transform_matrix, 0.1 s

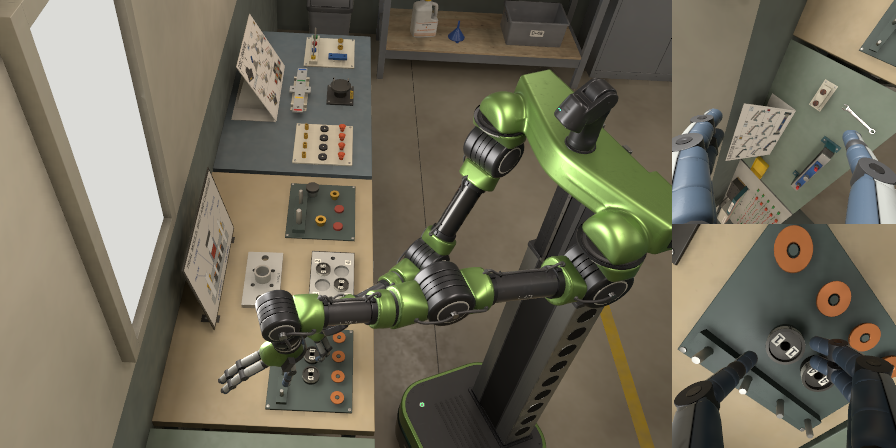R 616 -139 909, 0 0 -100, -46 89 0, 57, tips 0 -38 146, 12 36 147, -12 36 146. L 846 160 1351, 49 -4 -87, -87 -1 -49, 126, tips 0 75 145, 12 -74 147, -12 -74 147. Base. Camera 972 828 2561, -27 -63 -73, -93 35 4
right matrix: -0.888 -0.460 0.000 0.616 -0.460 0.888 0.003 -0.139 -0.002 0.003 -1.000 0.909; gripper: 0.057; thumb: 0.000 -0.038 0.146; index: 0.012 0.036 0.147; middle: -0.012 0.036 0.146
left matrix: -0.010 -0.870 0.493 0.846 -0.999 -0.009 -0.036 0.160 0.036 -0.493 -0.869 1.351; gripper: 0.126; thumb: 0.000 0.075 0.145; index: 0.012 -0.074 0.147; middle: -0.012 -0.074 0.147
base: 0.000 0.000 0.000

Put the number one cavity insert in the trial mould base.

right matrix: -0.888 -0.460 0.000 0.615 -0.460 0.888 0.003 -0.139 -0.002 0.003 -1.000 0.903; gripper: 0.058
left matrix: -0.010 -0.871 0.492 0.846 -0.999 -0.008 -0.035 0.160 0.034 -0.492 -0.870 1.351
